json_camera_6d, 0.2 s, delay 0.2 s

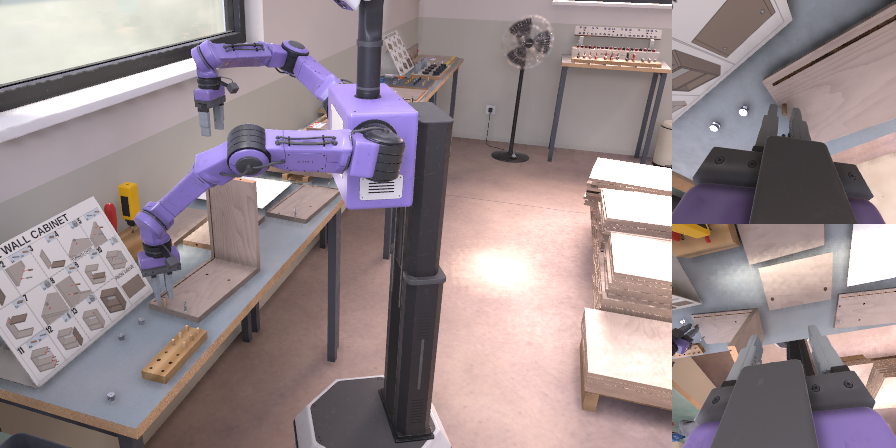R -368 -285 1775, -1 91 42, 33 -39 86, 67. L -443 181 1527, -1 91 42, 90 -17 40, 19. Base. Camera 1663, 1 -91 -42
{"right": {"position": [-0.368, -0.285, 1.775], "rotation": [-0.945, -0.148, 0.291, 0.327, -0.394, 0.859], "gripper": 0.067}, "left": {"position": [-0.443, 0.181, 1.527], "rotation": [-0.439, -0.381, 0.814, 0.898, -0.174, 0.404], "gripper": 0.019}, "base": [0.000, 0.000, 0.000]}

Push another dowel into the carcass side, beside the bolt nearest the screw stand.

{"right": {"position": [-0.368, -0.285, 1.775], "rotation": [-0.945, -0.148, 0.291, 0.327, -0.393, 0.859], "gripper": 0.067}, "left": {"position": [-0.442, 0.176, 1.525], "rotation": [-0.440, -0.381, 0.813, 0.898, -0.175, 0.404], "gripper": 0.019}, "base": [0.000, 0.000, 0.000]}
